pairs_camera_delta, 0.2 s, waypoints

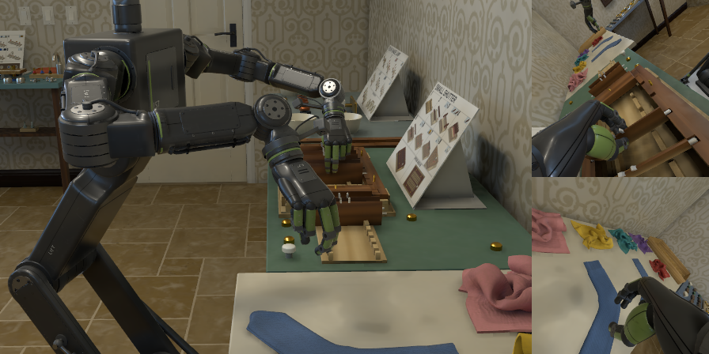R 81 108 1097, 2 95 30, 57 23 -79, 32, tips 15 24 124, 24 70 125, 6 70 125, -10 40 67, -21 39 59. L 182 -26 1839, 3 96 28, -1 -28 96, 4, tips 15 -38 124, 24 -56 125, 6 -57 125, -10 -43 56, -22 -41 51. Base. Camera 588, -2 -95 -30

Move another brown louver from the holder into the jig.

R: position x=+0 y=+0 z=+0 grip=+1 thumb thumb_x=+0 thumb_y=+0 thumb_z=+0 index index_x=+0 index_y=+0 index_z=+0 middle middle_x=+0 middle_y=+0 middle_z=+0 ring ring_x=+0 ring_y=+0 ring_z=+0 little little_x=-1 little_y=+0 little_z=+0 | L: position x=+0 y=+3 z=+1 grip=-4 thumb thumb_x=+2 thumb_y=-15 thumb_z=-6 index index_x=-2 index_y=+8 index_z=-3 middle middle_x=+0 middle_y=+7 middle_z=-4 ring ring_x=+0 ring_y=+0 ring_z=+0 little little_x=+0 little_y=+0 little_z=+0 | base forward=+0 left=+0 turn_left=+0.0
